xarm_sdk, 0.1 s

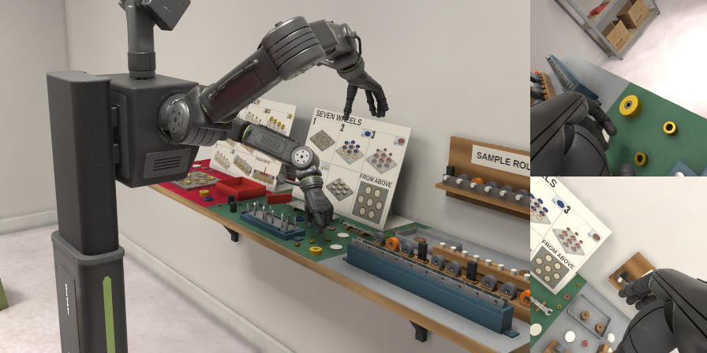R 486 -296 368, 0 0 -100, 100 0 0, 81, tips 13 -10 103, 18 89 104, 3 90 105, -11 90 102, -24 88 86. L 458 -168 32, -1 0 -100, 26 96 0, 21, tips 14 -16 91, 13 -63 92, 5 -36 63, -8 -34 55, -18 -33 50. Base. Camera -626 -1411 640, 57 78 -27, 81 -59 1
right.set_servo_cartesian([485.5, -296.0, 368.3, -179.8, -0.1, 90.1])
right.set_gripper_position(850)
right.move_thumb(12.5, -10.4, 103.3)
right.move_index(17.8, 89.0, 104.3)
right.move_middle(3.3, 89.6, 105.3)
right.move_ring(-10.6, 89.9, 102.2)
right.move_little(-23.7, 87.8, 85.8)
left.set_servo_cartesian([457.7, -167.6, 32.4, -179.8, -0.4, 164.7])
left.set_gripper_position(223)
left.move_thumb(13.6, -15.8, 90.6)
left.move_index(13.5, -62.7, 91.8)
left.move_middle(5.5, -36.5, 62.5)
left.move_ring(-8.3, -34.0, 55.4)
left.move_little(-18.2, -32.8, 50.1)
base.move(0.0, 0.0, 0.0)

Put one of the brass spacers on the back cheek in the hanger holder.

right.set_servo_cartesian([485.4, -296.4, 368.2, -179.8, -0.1, 90.1])
left.set_servo_cartesian([457.2, -167.4, 10.5, -179.9, -0.1, 164.9])
left.move_thumb(13.6, -15.6, 90.6)
left.move_index(13.4, -62.8, 91.8)
left.move_middle(5.5, -36.5, 62.6)
left.move_ring(-8.3, -34.2, 55.3)
left.move_little(-18.0, -32.8, 50.1)
base.move(0.0, 0.1, 0.0)
